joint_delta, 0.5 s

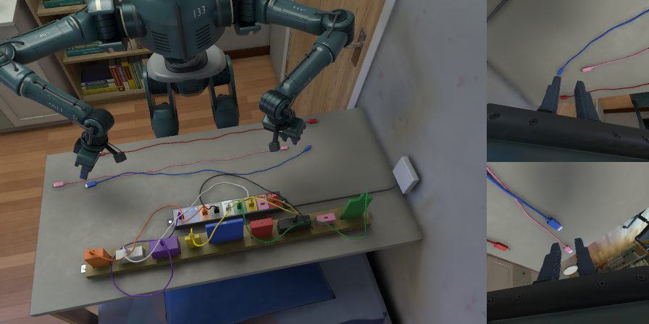R joints 110 56 -124 117 72 -90 -10, 422 -349 91, 12 -46 -88, 93 -26 26, 23. L joints 105 43 -109 99 93 -99 13, 455 270 138, -10 33 -94, -65 -74 -18, 23. Torso joints 409. Base. Camera 1074 5 1052, -52 10 -85, 19 98 0

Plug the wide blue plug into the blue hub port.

R433434464484425455389500 L433522414474433455330500 T498 B500500500
